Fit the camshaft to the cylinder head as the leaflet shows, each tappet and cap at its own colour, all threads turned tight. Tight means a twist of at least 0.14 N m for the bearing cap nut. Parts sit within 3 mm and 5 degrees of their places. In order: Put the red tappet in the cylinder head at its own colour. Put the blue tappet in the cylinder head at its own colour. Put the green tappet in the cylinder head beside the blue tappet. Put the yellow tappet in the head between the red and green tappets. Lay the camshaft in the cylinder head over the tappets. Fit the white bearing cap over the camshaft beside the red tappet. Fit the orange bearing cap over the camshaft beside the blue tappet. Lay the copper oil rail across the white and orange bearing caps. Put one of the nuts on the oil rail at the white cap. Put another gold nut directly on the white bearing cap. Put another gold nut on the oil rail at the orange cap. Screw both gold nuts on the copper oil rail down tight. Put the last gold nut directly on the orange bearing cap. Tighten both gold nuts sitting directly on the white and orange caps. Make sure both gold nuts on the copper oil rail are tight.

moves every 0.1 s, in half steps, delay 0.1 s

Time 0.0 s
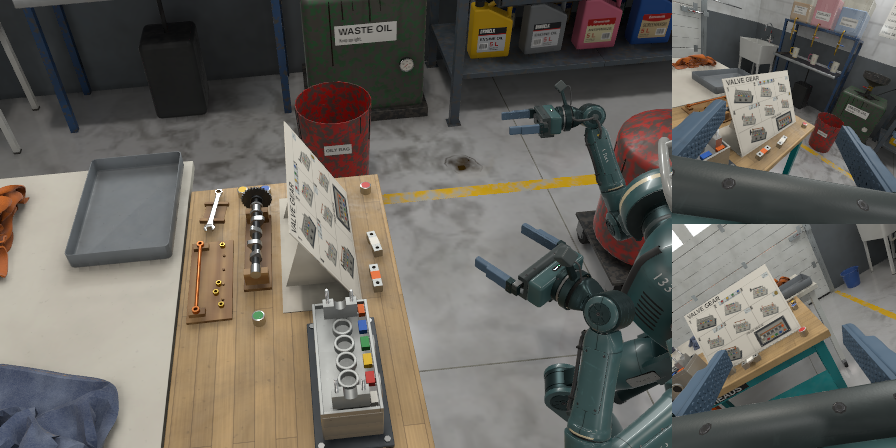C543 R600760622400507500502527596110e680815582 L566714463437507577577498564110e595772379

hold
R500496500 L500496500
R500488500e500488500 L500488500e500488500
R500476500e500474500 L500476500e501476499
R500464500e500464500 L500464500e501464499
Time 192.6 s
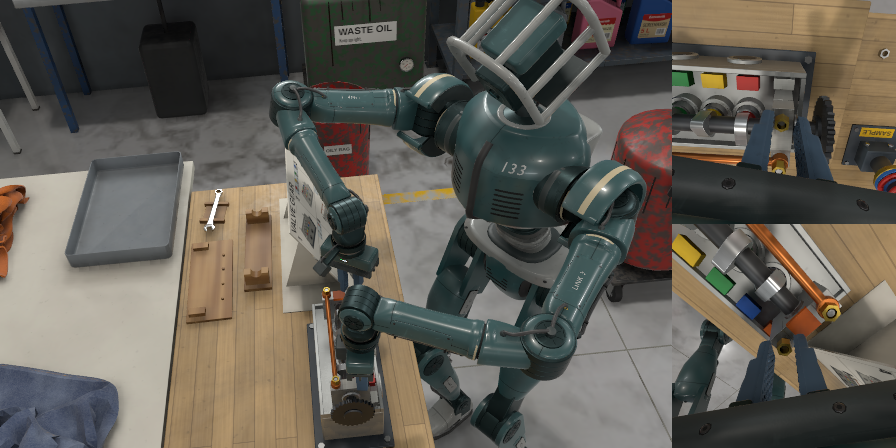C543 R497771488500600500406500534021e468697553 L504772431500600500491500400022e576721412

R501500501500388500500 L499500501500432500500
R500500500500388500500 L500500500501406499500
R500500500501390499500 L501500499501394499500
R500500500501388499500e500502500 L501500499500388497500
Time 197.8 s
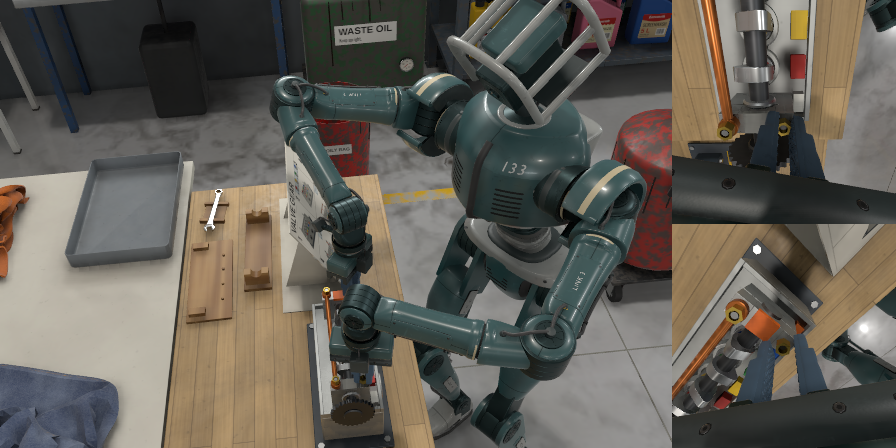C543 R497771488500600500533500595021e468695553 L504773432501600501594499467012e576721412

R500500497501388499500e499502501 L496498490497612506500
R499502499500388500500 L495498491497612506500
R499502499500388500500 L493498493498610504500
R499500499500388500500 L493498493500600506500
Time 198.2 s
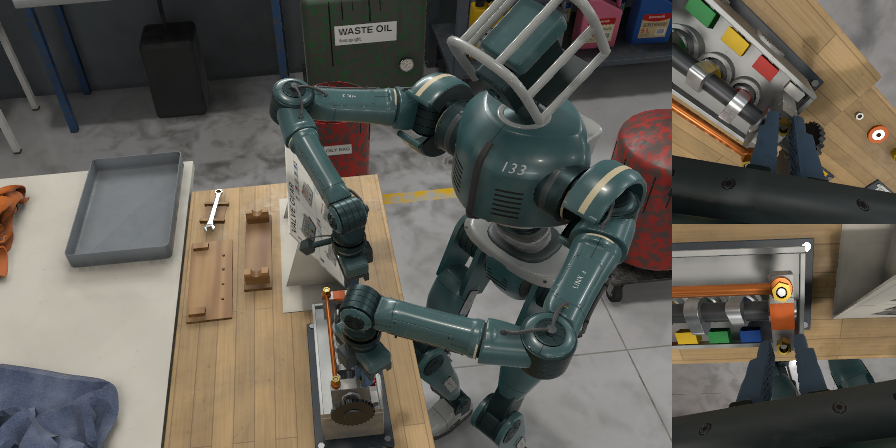C543 R497771488500600500452500588021e468696553 L504773432502600500538500408012e576720412

R499500499500388500500e499506501 L492498494500584506510
R500502500501390499500 L492498494500548506509
R500502500501390499500 L494500497500508503500
R500500500500388500500e500502500 L500500500500466500500
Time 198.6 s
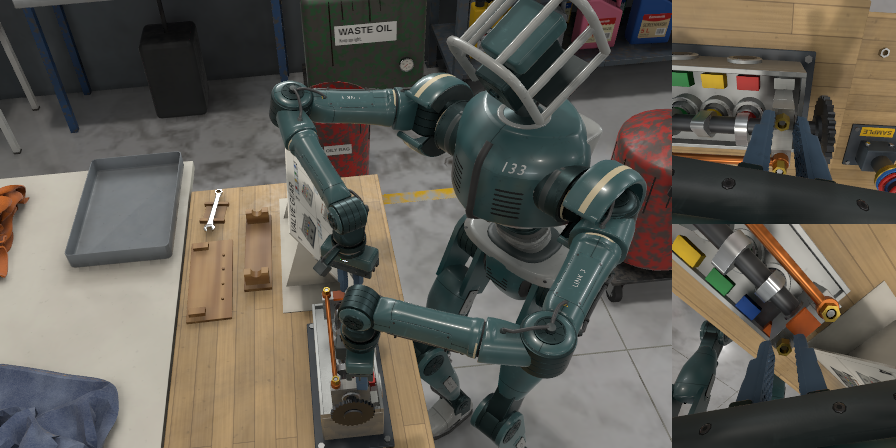C543 R497772488500600500403500524021e468698553 L503773431500600500491500400021e576719412

R500498500499388499500 L501500501500430500500
R500500500500388500500 L501500501501406499500
R500500500500388500500 L500500500501394499500
R500500500500390500500e500502500 L500500500500390497500
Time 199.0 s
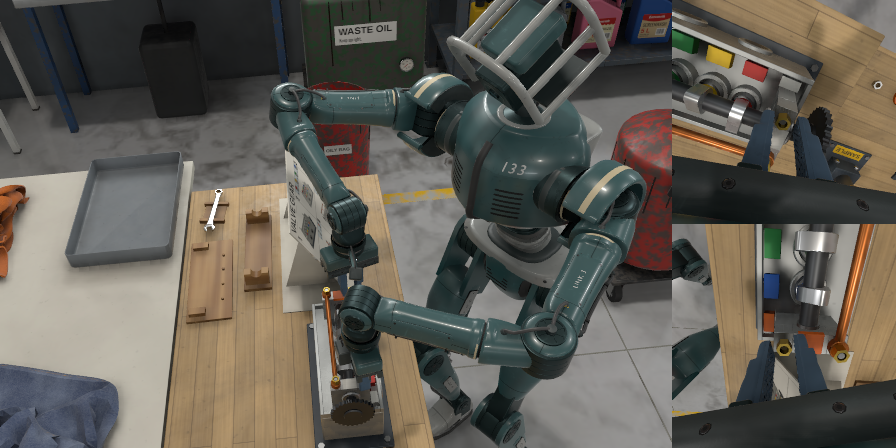C543 R497771488500600500412500453021e468698554 L503773431500600500535500406021e576719412

R500500500500390500500 L500500500500390497500
R500500500501388499500 L500500500501390499500
R500500500501388499500 L500500500500388500500
R500500500500390500500e500500500 L500500500499388499500
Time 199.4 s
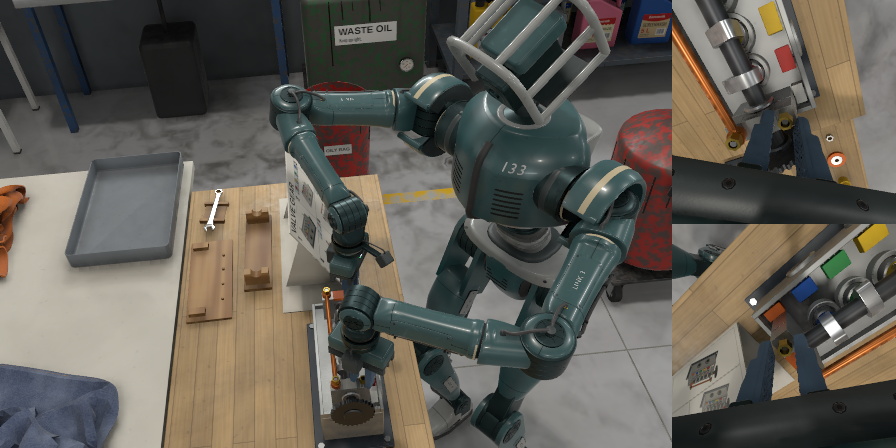C543 R497771488500600500475500403021e467700554 L503773431500600500592500462021e576720412

R500500500500388500500 L500500500501388499500
R500500500500388500500 L500500500501390499500
R500500500500390500500 L501502499500388497500
R500500500500400500500e500500500 L500502500500388497500
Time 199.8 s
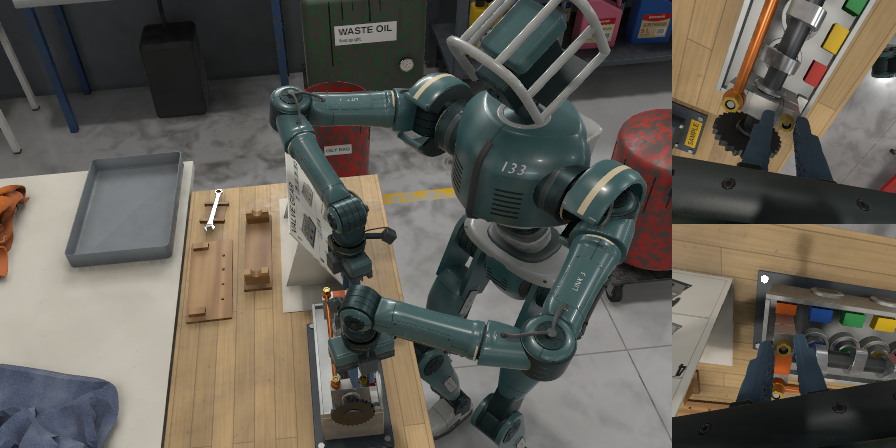C543 R497771488500600500563500422021e467701554 L503773431500600500586500551021e576722412

R500500500500414500479 L500500500501388499500
R500500500500446500500 L500498500500388500500
R500500500500484500500 L501500499499390499500
R501500499500530500500 L500500500500390497500
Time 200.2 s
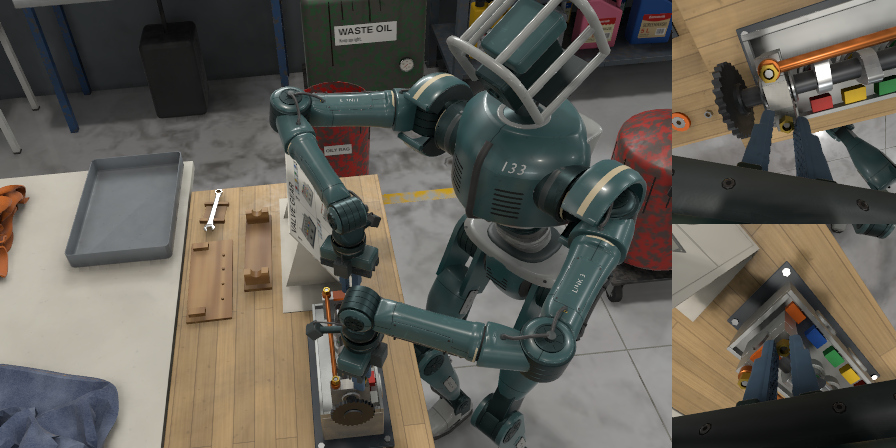C543 R497771488500600500592500462012e467701554 L503773431500600500530500595021e576723412

R501500499500568500500 L500500500501390499500
R500500500500594500500 L500500500501388499500
R500500500500608500500e501492499 L501502499501388499500
R500500500500612500500 L500500500499388499500e498516504
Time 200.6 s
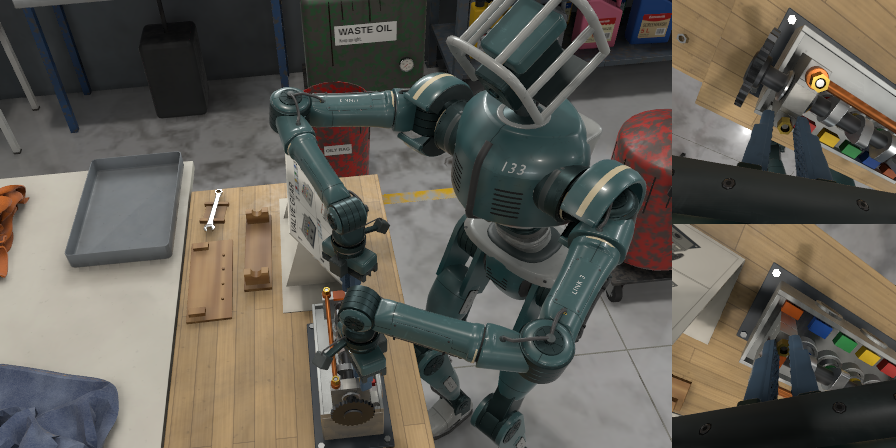C543 R497771488500600500561500421012e467700554 L503773431500600500441500581021e576725413

R500500500500612500500 L500500500500388497500
R500500500500612500500 L500500500500388497500
R500500500500612500500e501492499 L501500499500392497500
R500500500500614500500 L501500501501400499500
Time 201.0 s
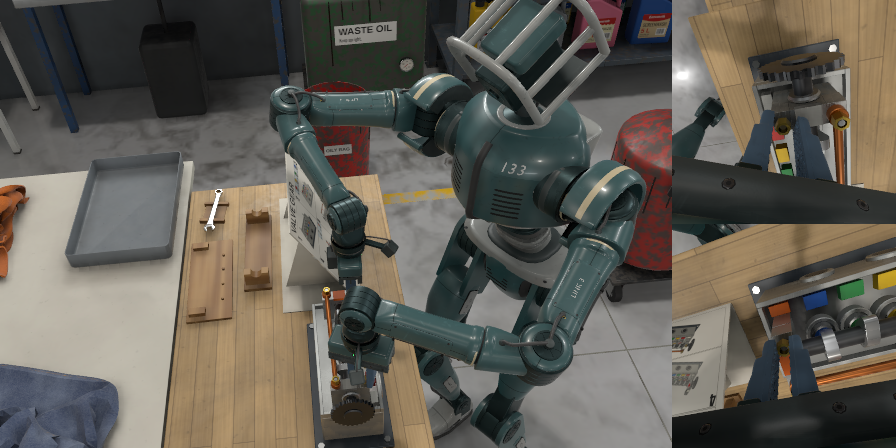C543 R497771488500600500493500400012e467700554 L503773431500600500402500522021e576728413

R500500500500612500500 L500502500500414500479
R500500500500612500500 L500500500499446499500
R500500500500614500500e501494499 L499500501500482500500
R500500500500614500500 L497500500501530501500
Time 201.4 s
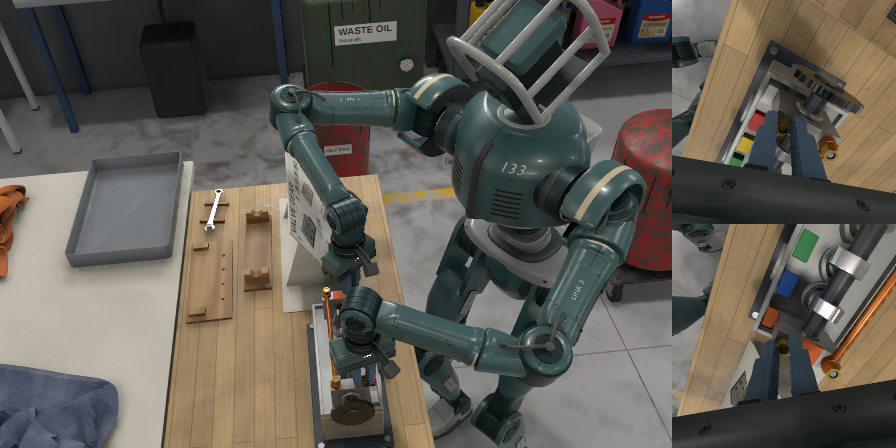C543 R497772488500600500415500447012e468699554 L504773431500600500408500461013e576729414

R500500500501612501500 L497500500501570501500
R500500500501610501500e503488494 L497498500499594501500
R500500500500612500500 L499498501500608503500
R500500500500612500500 L499498501500610503500
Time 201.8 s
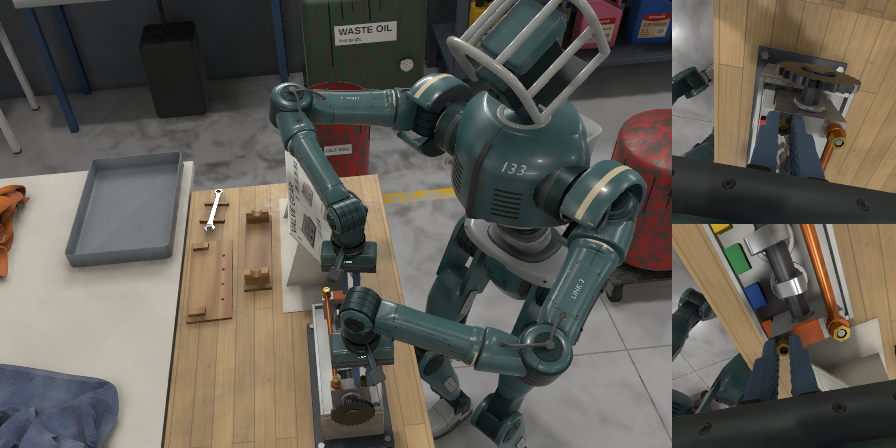C543 R497772488500600500402500518012e468697553 L504773431500600500400500504012e576728414

R501500501501612501500 L499498501500612503500
R500500500501612501500 L501498501500612503500
R500500500501612501500e501490499 L503498500500612503500
R501500501501614501500 L503498500500614503500
